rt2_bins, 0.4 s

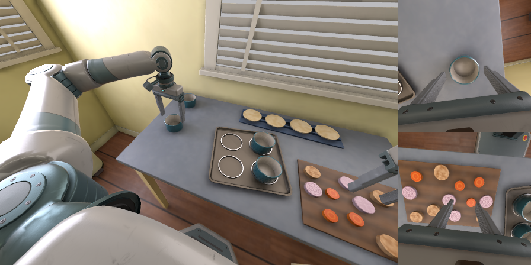R 460 -337 110, 0 0 -100, 0 100 0, 62. L 518 383 78, 0 0 -100, 0 100 0, 108. Base. Camera 125 36 504, 61 31 -73, 45 -89 0

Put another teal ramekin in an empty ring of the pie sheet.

0 128 128 128 128 128 128 132 128 128 106 128 128 128 40 128 128 128
